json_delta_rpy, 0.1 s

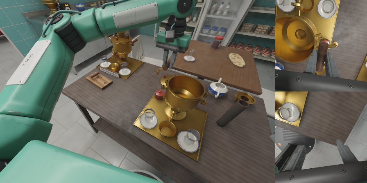R 334 -325 1001, 0 0 -100, 25 -97 0, 70. L 559 3 1019, 0 -2 -100, 31 95 -2, 19. Base. Head 15 46. Camera 132 20 1277, 67 18 -72, 26 -96 0

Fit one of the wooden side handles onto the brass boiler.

{"left": {"position": {"x": -6.8, "y": -26.2, "z": 10.0}, "rotation": {"roll": -0.1, "pitch": 0.0, "yaw": 0.2}, "grip": 0.07}}
